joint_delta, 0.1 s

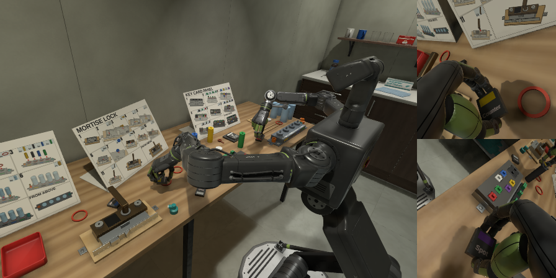R joints 87 55 -92 88 124 -74 -75, 458 -220 97, 0 0 -100, -21 98 0, 39, tips 15 20 124, 23 74 125, 6 74 125, -10 42 56, -22 41 51. L joints 102 61 -118 99 54 -73 97, 526 411 64, 1 0 -100, -66 -76 -1, 39, tips 15 -21 124, 23 -75 125, 7 -75 125, -10 -43 56, -22 -42 51. Torso joints 363. Base. Camera -111 830 703, 59 -64 -50, -71 -70 7

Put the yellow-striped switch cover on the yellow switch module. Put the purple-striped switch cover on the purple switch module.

R504509503514499509524485t501521495i499490498m500488497r500500500l501500500 L508522509609481470513485t501481495i499511498m500510498r500500500l500500500 B500500500
